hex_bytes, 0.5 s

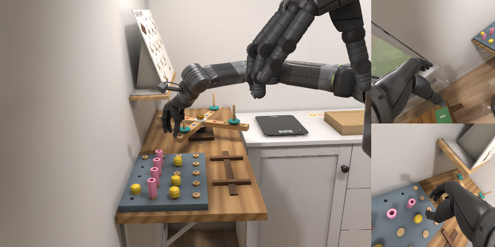R -68 386 990, -12 99 -7, -51 0 86, 35, tips 15 20 124, 24 72 125, 6 70 125, -10 40 66, -21 40 59. L 136 84 345, 0 100 0, 100 0 -8, 96, tips 15 12 123, 21 -106 124, 4 -106 125, -13 -107 122, -28 -104 102. Base. Camera 526, -2 34 94, 100 5 0

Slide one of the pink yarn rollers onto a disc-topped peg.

9E98289A682876774AB468017FD8008007F68008007E180080080080D8057F28077FA7FA803800800800000800800800800800800800800800800800800800800800800800800
